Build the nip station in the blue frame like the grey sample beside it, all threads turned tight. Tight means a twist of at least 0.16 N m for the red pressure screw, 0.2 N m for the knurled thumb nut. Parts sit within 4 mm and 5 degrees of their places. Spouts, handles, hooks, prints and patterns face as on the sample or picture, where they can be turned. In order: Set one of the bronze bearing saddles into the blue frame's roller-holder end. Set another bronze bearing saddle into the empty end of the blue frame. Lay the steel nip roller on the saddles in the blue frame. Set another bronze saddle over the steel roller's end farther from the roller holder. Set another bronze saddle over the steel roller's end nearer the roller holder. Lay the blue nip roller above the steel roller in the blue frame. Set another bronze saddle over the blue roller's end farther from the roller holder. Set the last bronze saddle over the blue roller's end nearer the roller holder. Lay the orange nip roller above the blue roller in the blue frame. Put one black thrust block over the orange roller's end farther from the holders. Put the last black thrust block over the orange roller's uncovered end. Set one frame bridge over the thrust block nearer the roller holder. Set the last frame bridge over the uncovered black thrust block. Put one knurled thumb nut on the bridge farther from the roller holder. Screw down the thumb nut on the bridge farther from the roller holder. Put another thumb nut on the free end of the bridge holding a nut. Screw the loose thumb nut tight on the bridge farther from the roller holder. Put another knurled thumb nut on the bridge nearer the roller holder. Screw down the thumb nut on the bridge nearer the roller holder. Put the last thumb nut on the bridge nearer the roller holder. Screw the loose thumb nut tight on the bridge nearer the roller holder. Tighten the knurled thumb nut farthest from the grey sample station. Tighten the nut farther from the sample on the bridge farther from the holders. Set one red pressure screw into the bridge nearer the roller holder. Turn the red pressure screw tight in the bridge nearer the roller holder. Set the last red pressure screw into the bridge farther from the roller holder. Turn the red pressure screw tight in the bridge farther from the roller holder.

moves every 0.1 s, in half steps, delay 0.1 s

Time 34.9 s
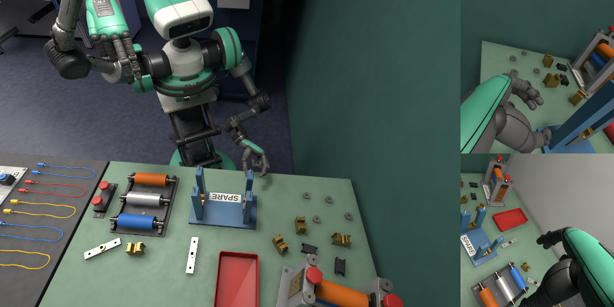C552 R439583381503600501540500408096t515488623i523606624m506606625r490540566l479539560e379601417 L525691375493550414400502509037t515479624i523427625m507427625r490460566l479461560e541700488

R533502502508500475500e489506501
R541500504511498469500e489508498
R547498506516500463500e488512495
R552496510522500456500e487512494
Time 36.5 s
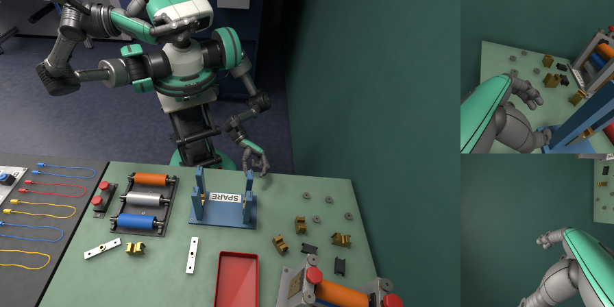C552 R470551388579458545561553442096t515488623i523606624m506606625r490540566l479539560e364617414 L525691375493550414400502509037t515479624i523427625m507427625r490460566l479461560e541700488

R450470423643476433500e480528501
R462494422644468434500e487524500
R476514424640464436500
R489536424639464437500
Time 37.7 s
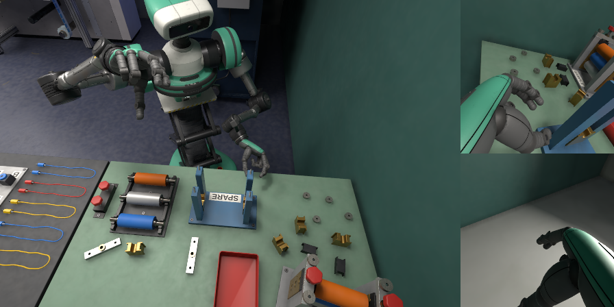C552 R460583344532543416555419480096t515488623i523606624m506606625r490540566l479539560e362625412 L525691375493550414400502509037t515479624i523427625m507427625r490460566l479461560e541700488

R455612503581534488500e492488509
R432602502569540499500e487484515
R420592504560542507500e484482518
R416580509552542510500e484484518
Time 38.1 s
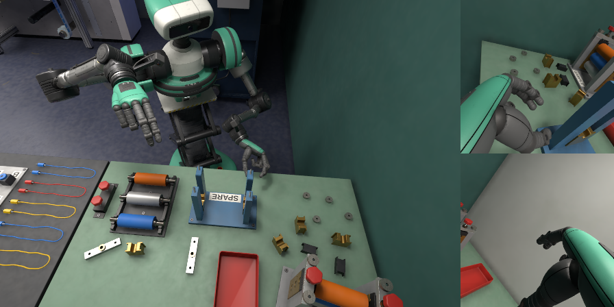C552 R451610346524583450534445424096t515488623i523606624m506606625r490540566l479539560e360623414 L525691375493550414400502509037t515479624i523427625m507427625r490460566l479461560e541700488

R419566514545538512500e486486517
R425556520541536511500e488484516
R434546522535532509500e490486515
R442536521528526508500e491494511
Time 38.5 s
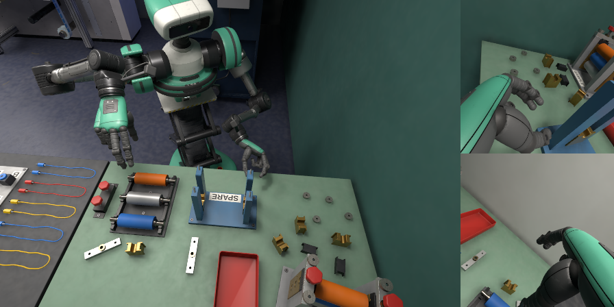C552 R433627350508597479511478403096t515488623i523606624m506606625r490540566l479539560e357620418 L525691375493550414400502509037t515479624i523427625m507427625r490460566l479461560e541700488

R453528520523522507500e493496508
R463522518519518506500e496492507
R473514513513512506500
R485506508509508505500
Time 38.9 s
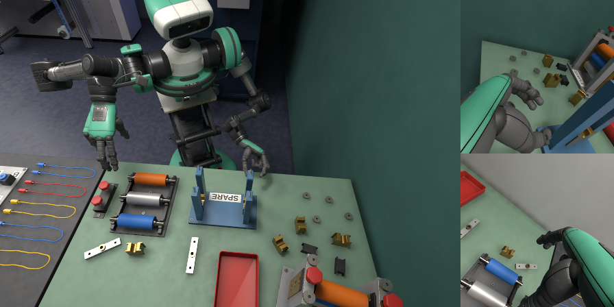C552 R423634355502600496495496400096t515488623i523606624m506606625r490540566l479539560e355619421 L525691375493550414400502509037t515479624i523427625m507427625r490460566l479461560e541700488

R495502503
hold
hold
R500510500t500501500i500497501m500499500
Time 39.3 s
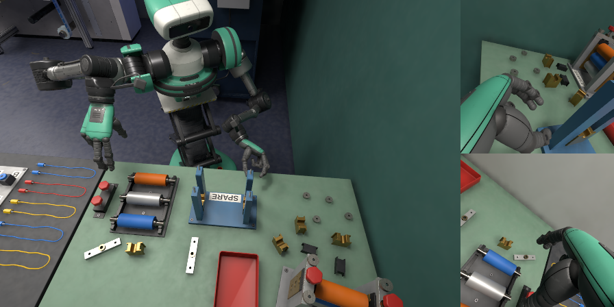C552 R421635356500600500491500400096t515488623i523606624m506606625r490540566l479539560e355618421 L525691375493550414400502509037t515479624i523427625m507427625r490460566l479461560e541700488

R500526500t500506501i500490501m500493500
R499550502t500512501i500485501m500488500
R500570500t500514501i501488500m500488500
R500588500t500512500i501496500m500488500
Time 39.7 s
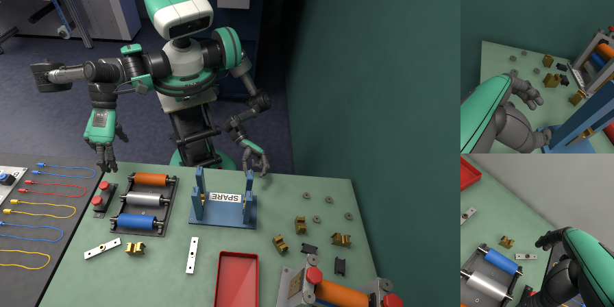C552 R421641356499600500491500400089t515494624i523595626m506600625r490540566l479539560e353621421 L525691375493550414400502509037t515479624i523427625m507427625r490460566l479461560e541700488

R500600500t500503500i500496500m500495500e478534507
R499606502t500504500m500495500e481532507
R499606502t500507500r500500499l500500499e486532504
R500606500t500503500i500499500e486530504
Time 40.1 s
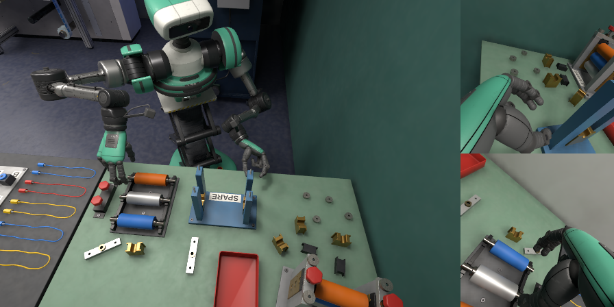C552 R421659356500600500491500400071t515504624i524589626m506590625r490540566l479539560e349628422 L525691375493550414400502509037t515479624i523427625m507427625r490460566l479461560e541700488

R500604500t500506500i500497500m500497500e492528501
R500594500t500498500i501500500m501500500e496520499
R499580502i500501500r500500501l501500501
R499556502m500501500
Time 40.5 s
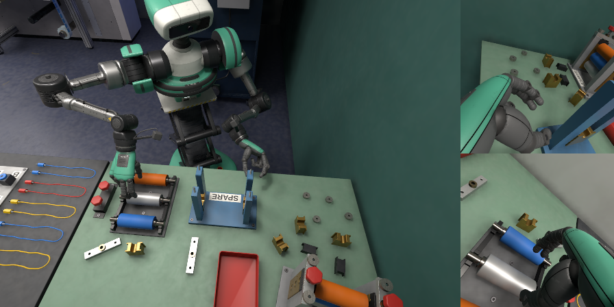C552 R421685356500600500491500400061t515510624i524586626m506586625r490540565l478539559e348634421 L525691375493550414400502509037t515479624i523427625m507427625r490460566l479461560e541700488

R499534502
R500514500
hold
R500500500
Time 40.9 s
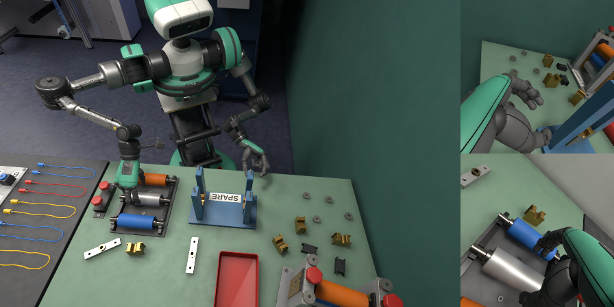C552 R421693356500600500491500400065t515507624i524587626m506587625r490540566l479539560e348636421 L525691375493550414400502509037t515479624i523427625m507427625r490460566l479461560e541700488

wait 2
R503506500
R504516501
R507528501
R507536501498500499500
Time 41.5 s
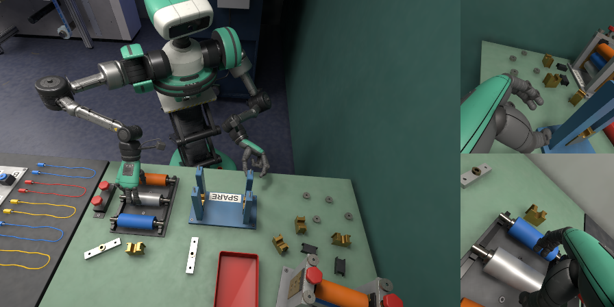C552 R421695356500600500491500400066t515507624i524588626m506587625r490540566l479539560e348636421 L525691375493550414400502509037t515479624i523427625m507427625r490460566l479461560e541700488

R504540501
R502540501t500503500i500498500m500497500
R500532500t500504500i500496500m500495500
R500522500t500504500i500496500
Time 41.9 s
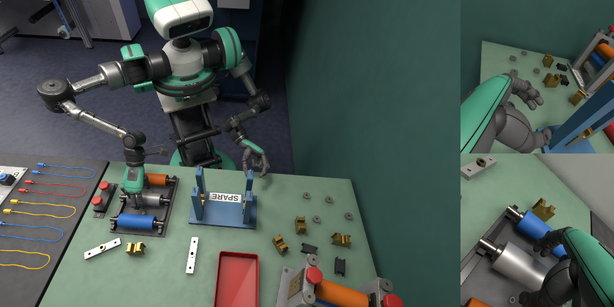C552 R422702356500600500491500400065t515507624i524587626m506587625r490540566l479539560e350638419 L525691375493550414400502509037t515479624i523427625m507427625r490460566l479461560e541700488

Rt500503500i500499500m500499500l500500499
R500502500t500512499i500495500m500495499r500500498l500500498
Rt500502500i500499500m500498500r500500499l500500499
Rt500510499i500494499m500493499r500500498l500500499
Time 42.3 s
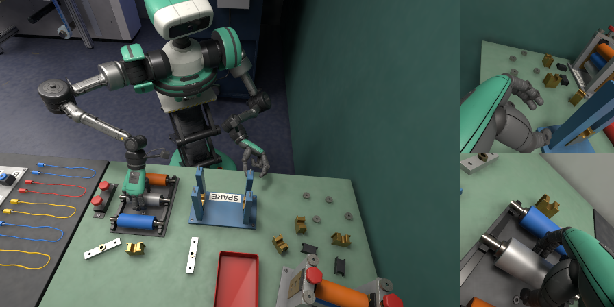C552 R422706356500600500491500400055t515513624i523583626m506582625r490540566l479539559e350638419 L525691375493550414400502509037t515479624i523427625m507427625r490460566l479461560e541700488

Rt500501501i500497500m500497501r500500501l500500501
Rt500507500i500491500m500492500
Rt500498500i500488500m500501500
Rt501511498i500496499m500495498r500500499l500500499
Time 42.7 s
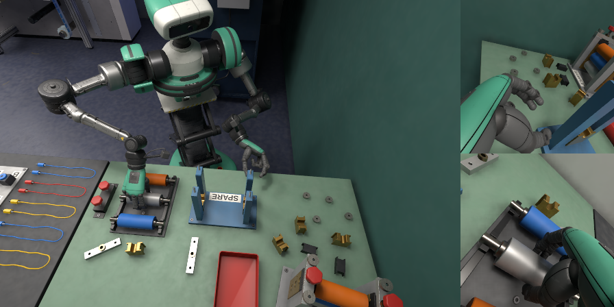C552 R422706356500600500491500400044t515518625i523577625m506577626r490540566l479539559e350638419 L525691375493550414400502509037t515479624i523427625m507427625r490460566l479461560e541700488

Rt502524494i499492498m500490497r500500497l501500497
Rt503535489i498487497m500485496
Rt503533490r500500497l501501497
Rt503534489i498483496m499483495r500500497
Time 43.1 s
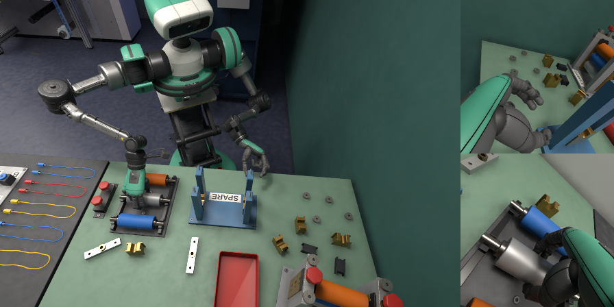C552 R422707356500600500491500400041t515520624i524576625m506576625r490540564l479539557e350638419 L525691375493550414400502509037t515479624i523427625m507427625r490460566l479461560e541700488

Rl500500498
Rr500500497l500500498
Rm500483495l500500498
hold
R499492502i499483497r500501497l500501498
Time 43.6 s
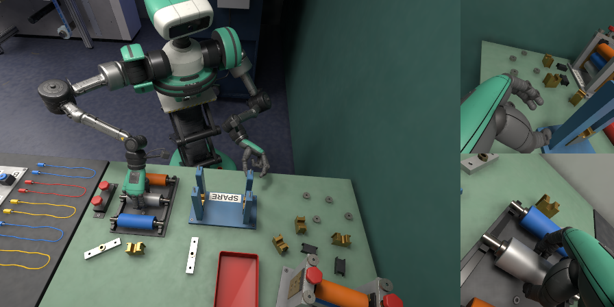C552 R422707356500600500491500400040t515520624i523576625m506576625r490540559l479540554e350638419 L525691375493550414400502509037t515479624i523427625m507427625r490460566l479461560e541700488

R499480502
R502464501
R506446500r500501499l500501499
R507438501
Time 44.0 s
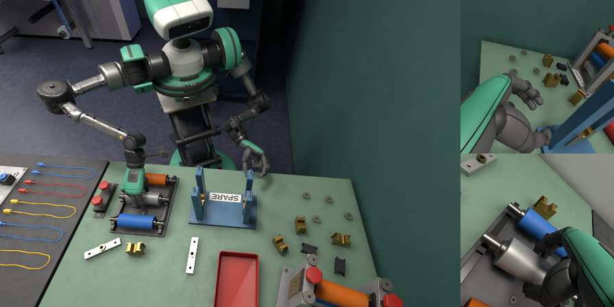C552 R422703356500600500491500400040t515520624i523576625m506576625r490541557l478541552e349638419 L525692374493550414400502509037t515479624i523427625m507427625r490460566l479461560e541700488

R509432502
R513426500r499501499
R518418500
R521406500e518468492
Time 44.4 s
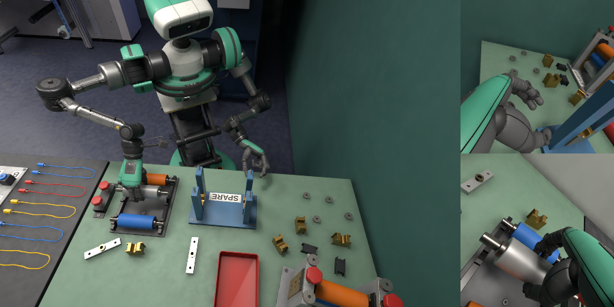C552 R424690356500600500491500400040t515520624i523576626m506576625r490542556l478542551e350636419 L525691374493550414400502509037t515479624i523427625m507427625r490460566l479461560e541700488

R527394499e522458490
R535388499e532456485
R545390500e544452480
R559404498e555450476
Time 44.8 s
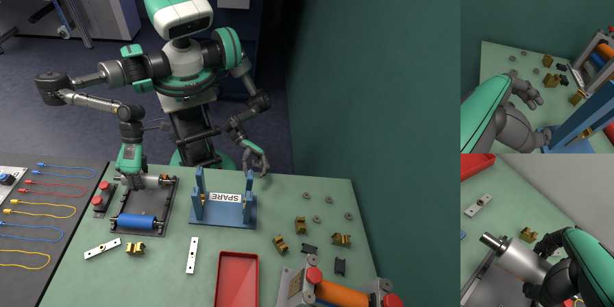C552 R431669355500600500491500400040t515520624i523576626m506576625r490542556l478542551e354628417 L525691374493550414400502509037t515479624i523427625m507427625r490460566l479461560e541700488

R578416496e568448474
R595438494e583452471
R603458494e593460472
R607474492e595470476
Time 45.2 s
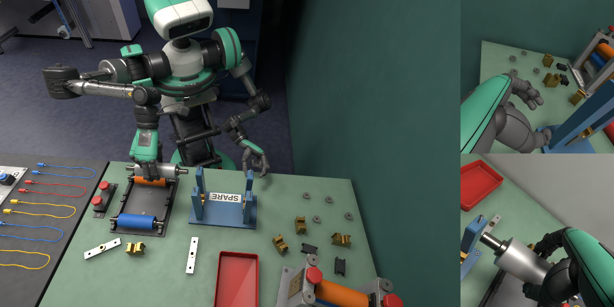C552 R448654354500600500491500400040t515520624i523576626m506576625r490542556l478542551e369618411 L525692374493550414400502509037t515479624i523427625m507427625r490460566l479461560e541700488

R609484493498498499500e596478480
R609492493e604486484
R607498495e604494490
R607506495e607502495
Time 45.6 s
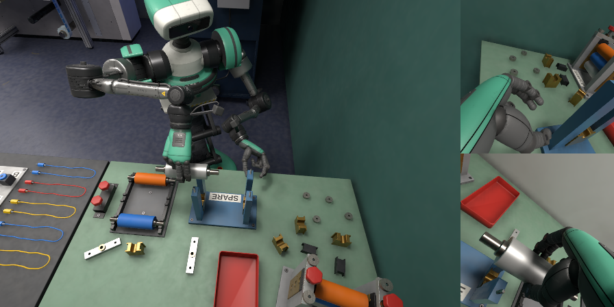C552 R472653352500600500492500400040t515520624i523576626m506576625r490542556l478542551e391613406 L525692374493550414400502509037t515479624i523427625m507427625r490460566l479461560e541700488

R606516494e605510501
R589538495e587524501
R562564495e559530498
R532588496498498499500e529538491
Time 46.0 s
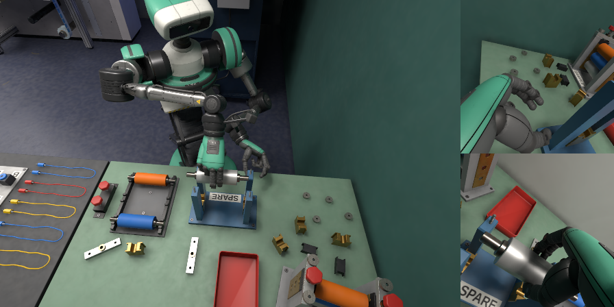C552 R493661350500600501492501400040t516520624i524576626m506576625r490542556l478542551e414615406 L526692374493550414400501509037t515479624i523427625m507427625r490460566l479461560e541700488

R508598499e507540485
R497598500e498536487
R494586500e499534489
R496564502e499528492
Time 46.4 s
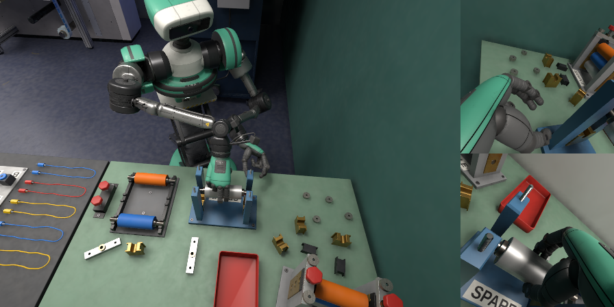C552 R496683349500600501493501400040t516520624i524576626m506576625r490542556l478542551e418624403 L525692374493550414400502509037t515479624i523427625m507427625r490460566l479461560e541701487

R497538503e501516496
R497518503e501506498
hold
hold
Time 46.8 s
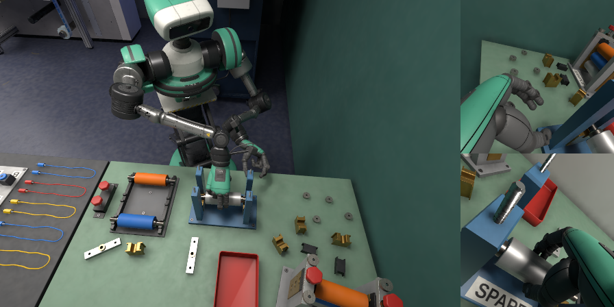C552 R496693349500600500493500400040t516520624i524576626m506576625r490542556l478542551e418629402 L525692374493550414400501509037t515479624i523427625m507427625r490460566l479461560e541700488

hold
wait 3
R499488504
hold
hold
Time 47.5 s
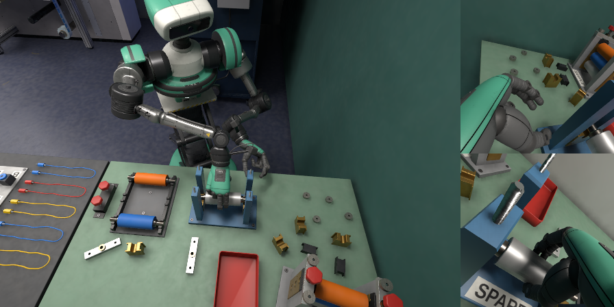C552 R496693349500600500493500400040t516520624i524576626m506576625r490542556l478542551e418629402 L525692374493550414400501509037t515479624i523427625m507427625r490460566l479461560e541700488

R497490503
hold
R499490502499500502500
R500490500
R500490500499502504500
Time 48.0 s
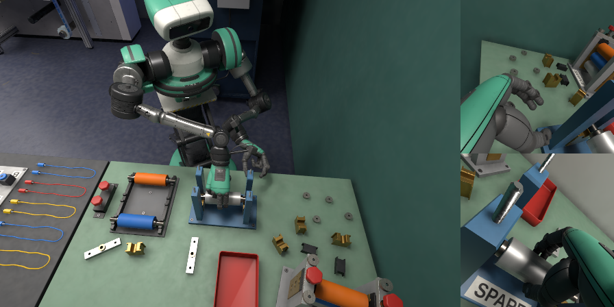C552 R496692350500600500493500400040t516520624i524576626m506576625r490542556l478542551e418628402 L525692374493550414400501509037t515479624i523427625m507427625r490460566l479461560e541700488

R502496501
R502500501500500503500
R499502502
R499502502499500502500
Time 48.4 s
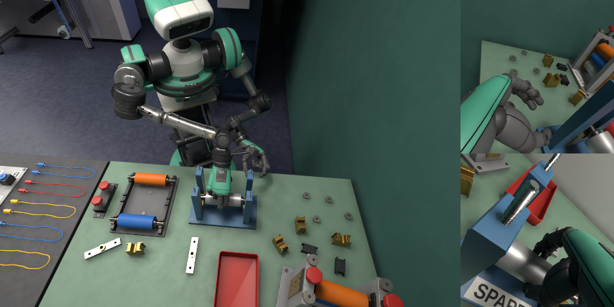C552 R496694349497600500492500400040t516520624i524576626m506576625r490542556l478542551e420629402 L525692374493550414400501509037t515479624i523427625m507427625r490460566l479461560e541700488

R499502502
R500500503
R500500503
R500502503t502534489r500501500
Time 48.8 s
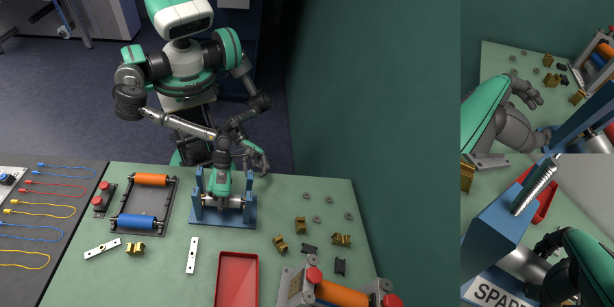C552 R496696349497600500492500400040t516520624i524576626m506576625r490542556l478542551e420630402 L525692374493550414400501509037t515479624i523427625m507427625r490460566l479461560e541700488

R499502502
R499502502
R499498502
hold
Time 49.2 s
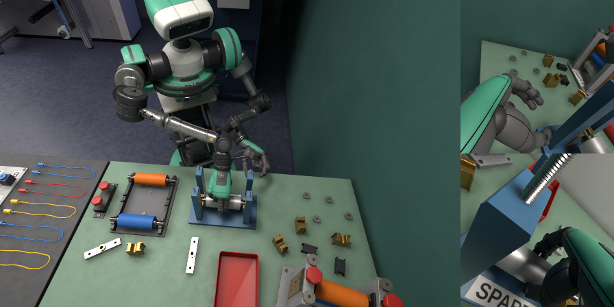C552 R496698349497600500492500400040t516520624i523576626m506576625r490543556l478542551e421632402 L525692374493550414400501509037t515479624i523427625m507427625r490460566l479461560e541700488

hold
Rt501530491i499485497m500485495 L510500495t500502500i501499500m500498500
R499496502t500514497i500493499m500493498 L523504488503498500500t500503500i501497500m500497500
R499486502t500499500i500501500m499500500 L543508474e511484491
